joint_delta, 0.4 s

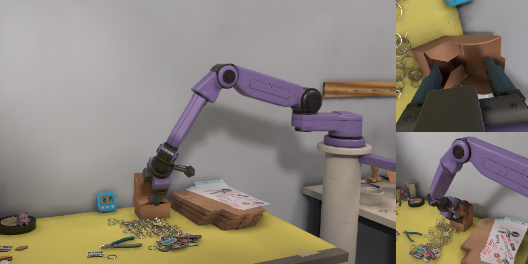R joints 20 -16 70 77 -62 57 50, 556 -232 86, -9 -73 -67, -8 -67 74, 79. Camera 1120 1184 497, -45 -88 -15, -89 45 2

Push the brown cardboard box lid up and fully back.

R520513469520548433443510
